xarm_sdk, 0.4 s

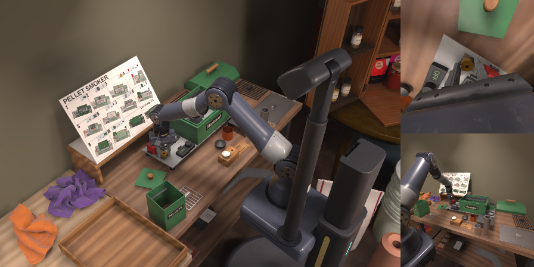R 604 170 62, 0 0 -100, 57 82 0, 34. Base. Camera -396 919 1278, 53 -52 -66, -71 -71 -1
arm.set_servo_cartesian([604.2, 169.6, 62.3, 179.9, 0.0, 145.4])
arm.set_gripper_position(265)
base.move(0.0, 0.0, 0.0)

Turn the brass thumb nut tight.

arm.set_servo_cartesian([604.3, 169.6, 62.4, 180.0, 0.0, 145.3])
arm.set_gripper_position(137)
base.move(-0.1, 0.0, 0.0)
